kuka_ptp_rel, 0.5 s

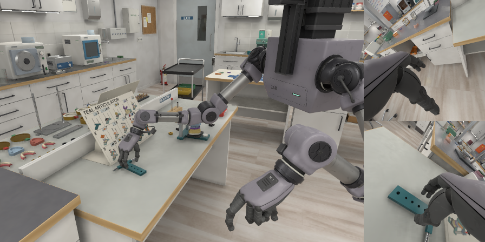R joints 39 9 58 31 -68 -41, 662 -299 36, 0 0 -100, 84 54 0, 53, tips 15 13 124, 24 81 126, 5 81 125, -11 40 66, -27 38 60. L joints 7 40 129 40 -89 16, 470 360 214, 0 0 -100, -98 17 0, 96, tips 15 10 124, 26 -103 125, 5 -104 125, -11 -40 66, -27 -37 59. Torso joints 733. Base. Camera 789 727 650, -33 -87 -37, -94 35 0

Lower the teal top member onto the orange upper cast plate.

R: PTP_REL {A1 0.49, A2 -0.26, A3 -4.46, A4 0.62, A5 3.45, A6 -2.17}
R: GRIP(53.3)
